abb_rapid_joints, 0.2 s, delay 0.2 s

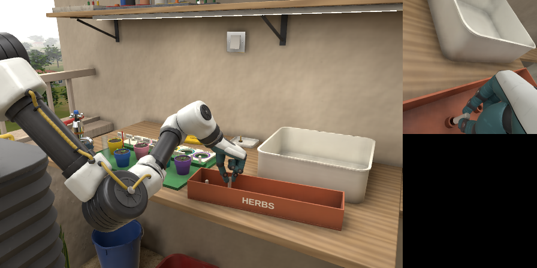R joints 5 39 105 10 -85 54, 442 -484 67, 0 -1 -100, 67 -74 1, 0, tips 15 36 125, 17 56 126, 6 45 63, -10 43 56, -22 42 51. Torso joints 402. Base. Camera -349 -776 479, 85 41 -31, 43 -90 -1
MoveAbsJ [5.2,38.9,105.0,9.6,-84.7,54.2], vmax, fine, tool0;
g_MoveTo 0.0;
Set_thumb [15.5,36.3,124.8];
Set_index [16.6,56.3,126.2];
Set_middle [6.2,45.3,62.9];
Set_ring [-10.4,43.1,56.1];
Set_little [-22.1,42.1,51.1];
Set_torso [401.9];
Set_base [0.0,0.0,0.0];

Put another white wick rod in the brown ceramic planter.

MoveAbsJ [4.2,36.4,102.9,6.2,-81.6,53.6], vmax, fine, tool0;
g_MoveTo 0.4;
Set_thumb [17.0,46.4,121.8];
Set_index [17.9,46.3,122.8];
Set_middle [6.2,45.2,62.7];
Set_ring [-10.6,43.3,56.1];
Set_little [-21.7,42.2,51.0];
Set_base [0.0,0.1,0.0];
